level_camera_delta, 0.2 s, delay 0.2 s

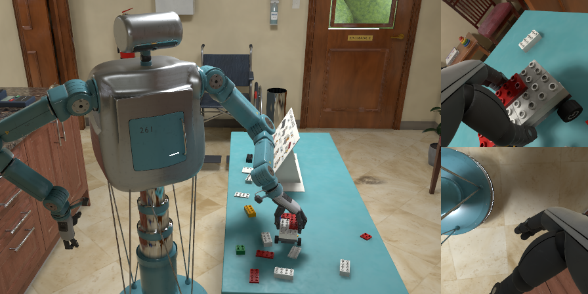R -546 941 1375, 3 55 83, -9 83 -55, 96, tips 15 -12 123, 21 106 124, 4 106 125. L 242 905 1333, -2 100 2, -97 -2 23, 59, tips 16 -14 124, 21 -90 128, 4 -87 125. Base. Camera 1707, 0 40 92, 100 0 0

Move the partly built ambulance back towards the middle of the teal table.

R500500500t500500500i500500500m500500500 L566499573501510501485t498482497i500503500m501515498
